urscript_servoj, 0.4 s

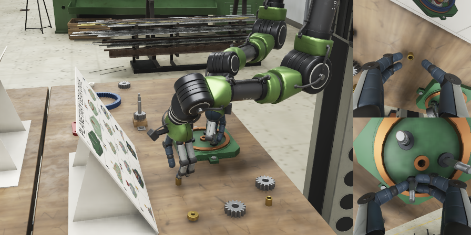R joints -52 3 90 10 -54 163, 356 160 24, 0 0 -100, -41 -91 0, 12, tips 0 -14 128, 12 15 131, -12 15 131. L joints 26 4 93 40 -95 94, 479 334 49, 0 0 -100, 43 -90 0, 40, tips 0 29 146, 12 -28 147, -12 -28 147. Torso joints 761. Base. Camera 565 1309 622, -8 -91 -41, -100 8 0
servoj([-0.9126, 0.0491, 1.5677, 0.1814, -0.9397, 2.8511]) # right
rq_move(231) # right
set_thumb([0.000, -0.014, 0.128]) # right
set_index([0.012, 0.015, 0.131]) # right
set_middle([-0.012, 0.015, 0.131]) # right
servoj([0.4471, 0.0702, 1.6164, 0.7015, -1.6633, 1.6457]) # left
rq_move(175) # left
set_thumb([0.000, 0.029, 0.146]) # left
set_index([0.012, -0.028, 0.147]) # left
set_middle([-0.012, -0.028, 0.147]) # left
set_torso([0.761])
set_base([0.000, 0.000, 0.0000])

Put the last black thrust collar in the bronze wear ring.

servoj([-0.9125, 0.0491, 1.5656, 0.1815, -0.9391, 2.8513]) # right
rq_move(255) # right
set_thumb([0.000, -0.009, 0.125]) # right
set_index([0.012, 0.011, 0.129]) # right
set_middle([-0.012, 0.009, 0.128]) # right
servoj([0.4497, 0.0689, 1.5822, 0.6997, -1.6376, 1.6202]) # left
rq_move(197) # left
set_thumb([0.000, 0.022, 0.144]) # left
set_index([0.012, -0.022, 0.145]) # left
set_middle([-0.012, -0.022, 0.145]) # left
